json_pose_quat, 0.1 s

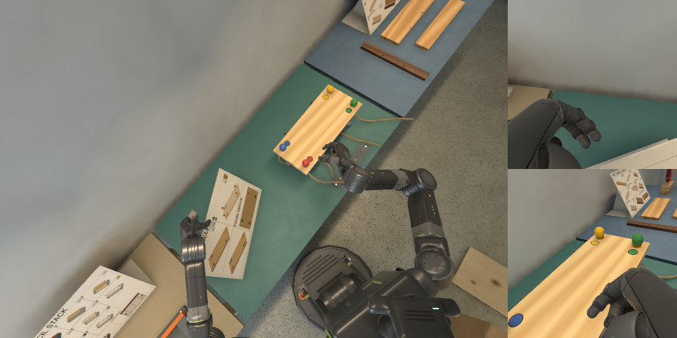R 539 -239 1113, 58 33 -74, 50 -87 0, 17, tips 15 24 125, 15 69 126, 7 44 74, -10 41 66, -22 39 60. L 596 305 1146, 16 -48 -86, -70 -67 24, 42, tips 15 -18 124, 23 -75 126, 6 -76 125, -10 -40 67, -22 -39 60. Base. Camera 289 112 2162, 33 -8 -94, -57 -81 -13
{"right": {"position": [0.539, -0.239, 1.113], "rotation": [0.092, -0.902, -0.239, -0.346], "gripper": 0.017, "thumb": [0.015, 0.024, 0.125], "index": [0.015, 0.069, 0.126], "middle": [0.007, 0.044, 0.074], "ring": [-0.010, 0.041, 0.066], "little": [-0.022, 0.039, 0.060]}, "left": {"position": [0.596, 0.305, 1.146], "rotation": [0.200, 0.898, -0.353, 0.168], "gripper": 0.042, "thumb": [0.015, -0.018, 0.124], "index": [0.023, -0.075, 0.126], "middle": [0.006, -0.076, 0.125], "ring": [-0.010, -0.040, 0.067], "little": [-0.022, -0.039, 0.060]}, "base": [0.000, 0.000, 0.000]}

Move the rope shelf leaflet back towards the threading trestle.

{"right": {"rotation": [0.092, -0.903, -0.239, -0.346], "thumb": [0.015, 0.024, 0.124], "index": [0.015, 0.070, 0.126], "middle": [0.006, 0.044, 0.073], "ring": [-0.010, 0.041, 0.065], "little": [-0.021, 0.039, 0.059]}, "left": {"position": [0.592, 0.292, 1.117], "rotation": [0.199, 0.896, -0.360, 0.167], "gripper": 0.033, "thumb": [0.015, -0.022, 0.124], "index": [0.023, -0.069, 0.126], "middle": [0.006, -0.071, 0.125], "little": [-0.021, -0.038, 0.060]}}
